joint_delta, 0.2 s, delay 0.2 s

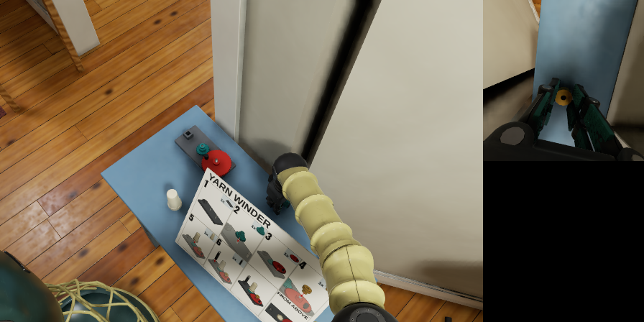R joints 101 47 50 100 -87 -57 -24, 735 -299 34, 0 1 -100, -96 29 0, 24. Torso joints 724. Camera 298 -434 1167, 38 24 -89, 59 -80 4

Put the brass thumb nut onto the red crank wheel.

R518497501516507489464491
